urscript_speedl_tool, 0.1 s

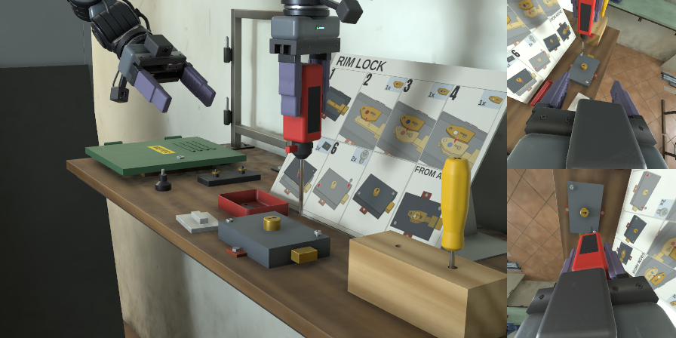R 72 149 1021, 0 100 0, 70 0 72, 46. L -105 158 1145, 62 50 -61, -70 0 -71, 80. Base. Camera 367, 0 23 97, 100 -1 0

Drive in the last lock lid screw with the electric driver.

speedl(in_tool([-0.084, 0.028, 0.041, 0.00, 0.00, 0.00]), a=5) # right
rq_move(157) # right
speedl(in_tool([0.000, 0.000, 0.000, 0.00, 0.00, 0.00]), a=5) # left
rq_move(38) # left
set_base([0.000, 0.000, 0.00])
